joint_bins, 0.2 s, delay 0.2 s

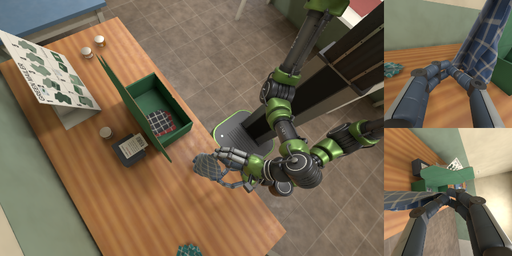R joints -41 25 95 -37 -112 93, 575 -41 361, 47 -82 -31, -5 -38 92, 0, tips 0 -6 147, 12 6 147, -12 3 148. L joints -2 -7 91 82 -64 5, 574 47 183, 87 -44 -20, -45 -89 -2, 0, tips 0 6 147, 12 -4 147, -12 -4 148. Torso joints 717. Base. Camera 765 -52 934, -28 -19 -94, -79 60 12

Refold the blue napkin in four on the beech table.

126 117 147 133 132 128 0 128 128 128 128 128 128 128 128 128 133 134 130 113 111 118 0 128 128 128 128 128 128 128 128 128 128 128 128 128
